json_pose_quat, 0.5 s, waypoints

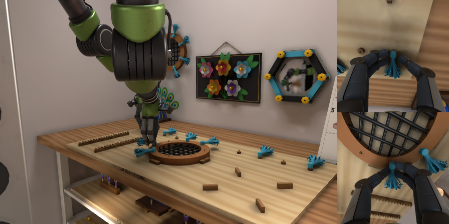R 424 147 794, -3 -1 -100, -90 -44 3, 6, tips 0 -12 145, 12 12 146, -12 11 147. L 617 423 774, 0 -3 -100, 6 100 -3, 22, tips 0 20 145, 12 -19 147, -12 -18 146. Base. Camera -182 -543 1048, 70 70 -17, 70 -71 -2
{"right": {"position": [0.424, 0.147, 0.794], "rotation": [0.012, 0.848, -0.530, -0.010], "gripper": 0.006, "thumb": [0.000, -0.012, 0.145], "index": [0.012, 0.012, 0.146], "middle": [-0.012, 0.011, 0.147]}, "left": {"position": [0.617, 0.423, 0.774], "rotation": [0.002, -0.028, -0.999, 0.015], "gripper": 0.022, "thumb": [0.000, 0.020, 0.145], "index": [0.012, -0.019, 0.147], "middle": [-0.012, -0.018, 0.146]}, "base": [0.000, 0.000, 0.000]}

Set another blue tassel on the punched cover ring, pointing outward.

{"right": {"position": [0.425, 0.147, 0.791], "rotation": [0.011, 0.848, -0.530, -0.010], "gripper": 0.000, "thumb": [0.000, -0.010, 0.144], "index": [0.012, 0.010, 0.145], "middle": [-0.012, 0.009, 0.146]}, "left": {"position": [0.618, 0.423, 0.774], "gripper": 0.013, "thumb": [0.000, 0.015, 0.145], "index": [0.012, -0.014, 0.147], "middle": [-0.012, -0.014, 0.146]}}
